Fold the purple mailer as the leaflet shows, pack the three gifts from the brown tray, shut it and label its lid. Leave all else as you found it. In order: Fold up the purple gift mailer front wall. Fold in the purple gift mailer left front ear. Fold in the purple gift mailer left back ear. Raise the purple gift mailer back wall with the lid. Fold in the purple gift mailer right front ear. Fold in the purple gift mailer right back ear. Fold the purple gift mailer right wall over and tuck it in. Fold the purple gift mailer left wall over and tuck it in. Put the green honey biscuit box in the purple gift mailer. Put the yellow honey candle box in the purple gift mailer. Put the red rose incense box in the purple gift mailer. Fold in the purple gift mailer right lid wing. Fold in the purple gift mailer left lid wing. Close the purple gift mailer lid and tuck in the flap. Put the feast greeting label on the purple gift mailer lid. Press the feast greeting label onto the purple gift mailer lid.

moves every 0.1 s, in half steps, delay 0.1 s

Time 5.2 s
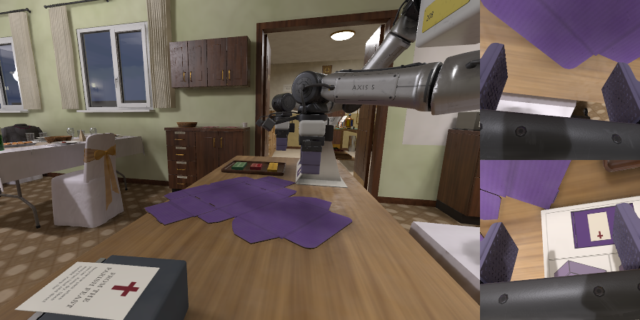C510 R545532483500600500525500597094e622479509 L542531383500600500525500597094e597484323

hold
B503500504
B509500514
B519500528
B529500542
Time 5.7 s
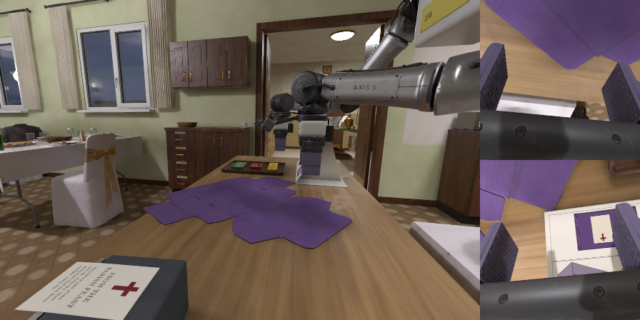C510 R540532479501600500521500598094e615479508 L541531380500600500521500598094e597484321

B539499554
B546496564
B551494571
B555492576
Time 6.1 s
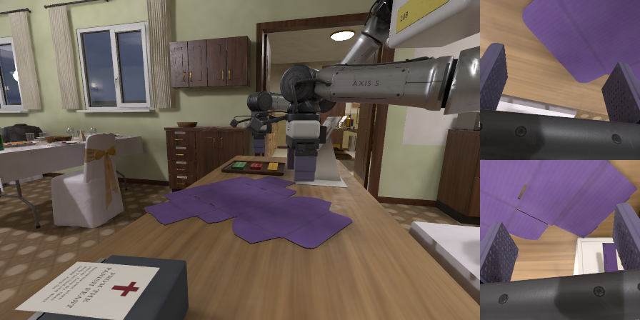C510 R512532463500600500504500600094e582479504 L530531365500600500504500600094e596484317

B556488579
B555485579
B551483575
B545482568
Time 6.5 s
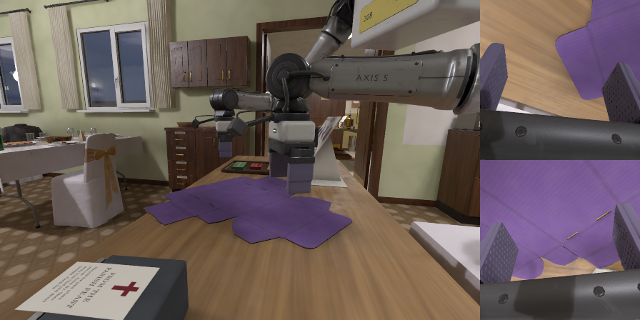C510 R482532439500600500482500598094e541479495 L521531348500600500482500598094e596484316

B538482560
B530484548
B521488536
B513493522
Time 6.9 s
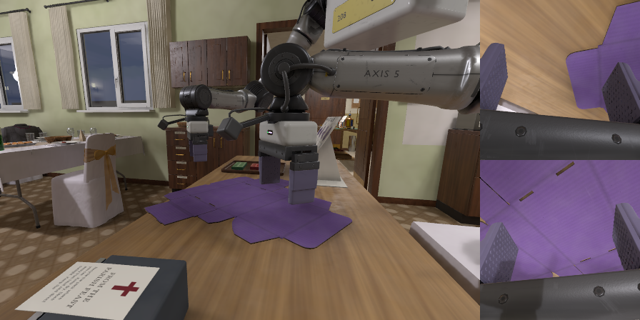C510 R466532423500600500468500595094e516479487 L518531339500600500468500595094e597484318

hold
hold
hold
hold
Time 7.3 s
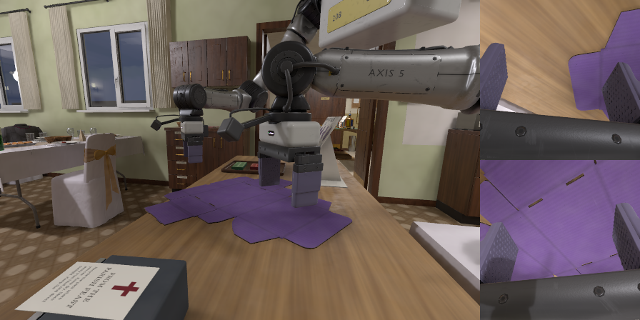C510 R465532422500600500466500594094e514479486 L518531338500600500466500594094e598484318

hold
hold
hold
hold
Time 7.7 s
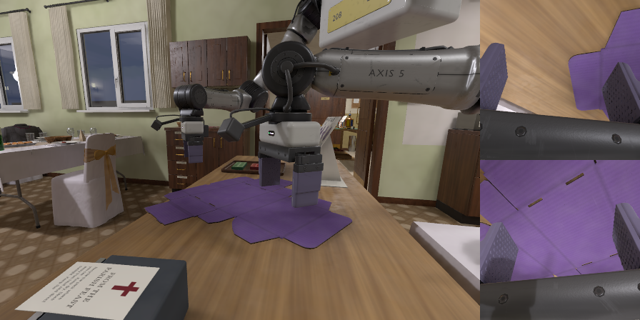C510 R465532422500600500466500594094e514479486 L518531338500600500466500594094e598484318

hold
R500506500 L500506500
R500520500e500518500 L500520500e500518500
R500536500e500536500 L500536500e500536500
R502550500e500548500 L500550500e500548500
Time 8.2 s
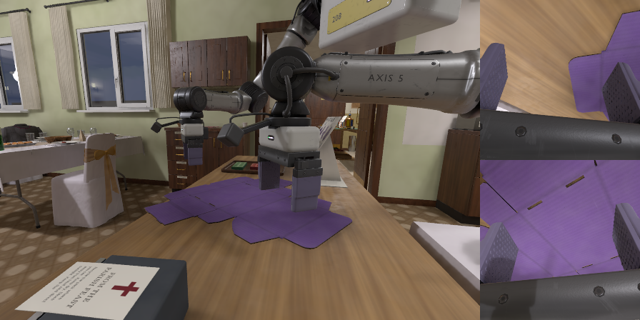C510 R465536422500600500466500594094e514483486 L518535338500600500466500594094e598488318

R500554500e502548498 L500554500e500548502
R500550500e502546498 L500550500e500546502
R500544500e500544500 L500546500e500544500
R500542500e500544500 L500542500e500544500
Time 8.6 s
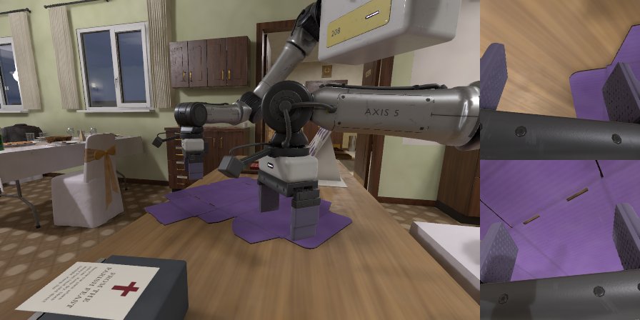C510 R465547422500600500466500594094e514492486 L518545338500600500466500594094e598497319

R500542500e500544500 L500542500e500544500
R500536500e498542502 L500536500e500542498
R500524500e498534504 L500524500e500534496
hold
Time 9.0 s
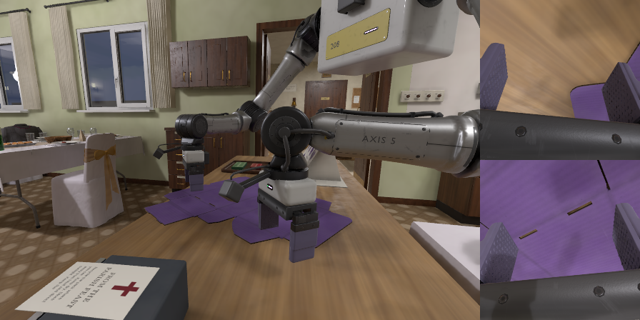C510 R465554422500600500466500594094e514501486 L518553338500600500466500594094e598506318

hold
hold
hold
hold
R502498510500524500496 L502498530500494500466
